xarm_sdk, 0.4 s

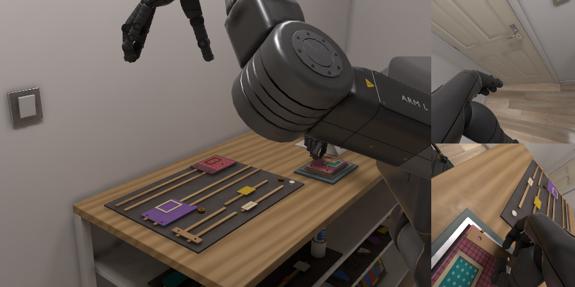R 107 -681 54, 9 -6 -99, 52 86 0, 7, tips 18 31 107, 18 62 108, 6 44 68, -10 41 60, -21 40 54. L 466 82 531, 0 0 -100, -100 0 0, 96, tips 15 12 123, 21 -106 124, 4 -106 125, -13 -107 122, -28 -104 102. Base. Camera 331 787 646, 8 -93 -35, -100 -9 0
right.set_servo_cartesian([106.9, -680.7, 53.6, -179.9, 6.2, 148.9])
right.set_gripper_position(60)
right.move_thumb(18.0, 31.4, 106.5)
right.move_index(18.0, 62.2, 107.8)
right.move_middle(6.5, 44.3, 67.8)
right.move_ring(-10.2, 41.1, 59.7)
right.move_little(-21.2, 40.1, 54.3)
left.set_servo_cartesian([466.0, 81.8, 530.9, 179.9, 0.0, -90.0])
left.set_gripper_position(850)
left.move_thumb(15.1, 12.0, 123.1)
left.move_index(21.1, -105.7, 124.2)
left.move_middle(4.0, -106.2, 125.3)
left.move_ring(-12.5, -106.9, 121.5)
left.move_little(-28.1, -104.4, 102.2)
base.move(0.0, 0.0, 0.0)

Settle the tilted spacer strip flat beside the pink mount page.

right.set_servo_cartesian([114.1, -671.5, 51.8, -179.5, 3.2, 146.2])
right.set_gripper_position(32)
right.move_thumb(18.4, 33.6, 105.5)
right.move_index(18.3, 60.3, 106.9)
right.move_middle(6.5, 44.3, 67.9)
right.move_ring(-10.3, 41.4, 59.2)
right.move_little(-20.7, 40.1, 54.4)
left.set_servo_cartesian([466.0, 81.7, 530.9, 179.9, -0.1, -90.0])
base.move(0.1, 0.0, 0.0)
